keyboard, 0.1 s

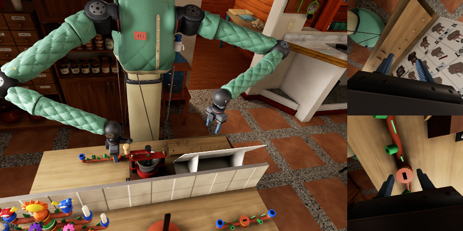R -247 938 715, 0 100 0, 20 0 -98, 61. L 288 764 815, 0 100 0, 59 0 -81, 61. Base. Camera 975, 6 65 76, 100 -9 0

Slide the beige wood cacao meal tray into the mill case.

R> r16 w1
